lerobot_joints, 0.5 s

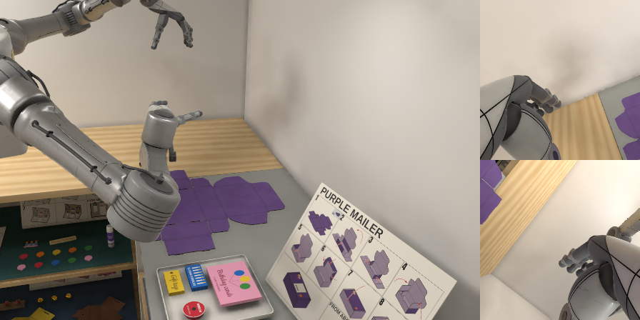R joints 32 65 -58 132 -14 -9 -19, 543 -82 357, 91 41 -8, -42 90 -11, 104, tips 9 -10 133, 25 112 135, 6 113 135, -11 113 131. L joints 75 58 -44 120 66 -99 70, 639 185 499, 0 0 -100, -100 0 0, 104, tips 9 10 133, 25 -112 135, 7 -113 135, -11 -113 131. Torso joints 834. Base. Camera 5 -1250 817, 49 76 -43, 85 -52 3
{"right_j1.pos": 32.0, "right_j2.pos": 64.9, "right_j3.pos": -58.4, "right_j4.pos": 132.2, "right_j5.pos": -13.8, "right_j6.pos": -8.9, "right_j7.pos": -19.2, "right_grip.pos": 100, "right_thumb_x.pos": 8.8, "right_thumb_y.pos": -10.0, "right_thumb_z.pos": 133.1, "right_index_x.pos": 24.9, "right_index_y.pos": 112.3, "right_index_z.pos": 134.9, "right_middle_x.pos": 6.5, "right_middle_y.pos": 112.7, "right_middle_z.pos": 135.3, "right_ring_x.pos": -11.4, "right_ring_y.pos": 113.2, "right_ring_z.pos": 131.3, "left_j1.pos": 74.7, "left_j2.pos": 58.3, "left_j3.pos": -44.1, "left_j4.pos": 120.5, "left_j5.pos": 65.5, "left_j6.pos": -99.3, "left_j7.pos": 69.7, "left_grip.pos": 100, "left_thumb_x.pos": 8.8, "left_thumb_y.pos": 9.9, "left_thumb_z.pos": 133.1, "left_index_x.pos": 24.9, "left_index_y.pos": -112.5, "left_index_z.pos": 134.8, "left_middle_x.pos": 6.5, "left_middle_y.pos": -112.6, "left_middle_z.pos": 135.3, "left_ring_x.pos": -11.4, "left_ring_y.pos": -113.2, "left_ring_z.pos": 131.3, "t1.pos": 834.1, "forward.pos": 0.0, "left.pos": 0.0, "turn_left.pos": 0.0}

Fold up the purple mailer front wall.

{"right_j1.pos": 22.0, "right_j2.pos": 58.5, "right_j3.pos": -57.6, "right_j4.pos": 136.5, "right_j5.pos": 4.3, "right_j6.pos": -45.1, "right_j7.pos": 21.4, "right_grip.pos": 100, "right_thumb_x.pos": 8.8, "right_thumb_y.pos": -9.9, "right_thumb_z.pos": 133.1, "right_index_x.pos": 24.9, "right_index_y.pos": 112.2, "right_index_z.pos": 134.9, "right_middle_x.pos": 6.5, "right_middle_y.pos": 112.7, "right_middle_z.pos": 135.4, "right_ring_x.pos": -11.4, "right_ring_y.pos": 113.0, "right_ring_z.pos": 131.4, "left_j1.pos": 74.7, "left_j2.pos": 58.3, "left_j3.pos": -44.1, "left_j4.pos": 120.5, "left_j5.pos": 65.5, "left_j6.pos": -99.3, "left_j7.pos": 69.7, "left_grip.pos": 100, "left_thumb_x.pos": 8.8, "left_thumb_y.pos": 9.9, "left_thumb_z.pos": 133.1, "left_index_x.pos": 24.9, "left_index_y.pos": -112.5, "left_index_z.pos": 134.8, "left_middle_x.pos": 6.5, "left_middle_y.pos": -112.6, "left_middle_z.pos": 135.3, "left_ring_x.pos": -11.4, "left_ring_y.pos": -113.2, "left_ring_z.pos": 131.3, "t1.pos": 834.3, "forward.pos": -0.1, "left.pos": -0.1, "turn_left.pos": 0.0}
